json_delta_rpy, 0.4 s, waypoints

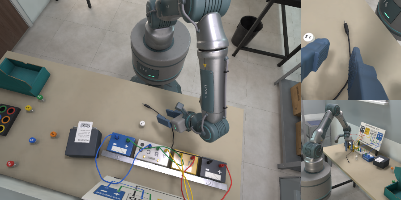R 414 228 88, -21 -63 -74, -86 48 -16, 38. Base. Camera 712 258 830, -39 -16 -91, -45 89 4

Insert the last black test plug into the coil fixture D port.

{"arm": {"position": {"x": -25.5, "y": -79.7, "z": -14.8}, "rotation": {"roll": -11.6, "pitch": 17.8, "yaw": 14.0}}, "base": {"forward": 0.0, "left": 0.1, "turn_left": 0.0}}
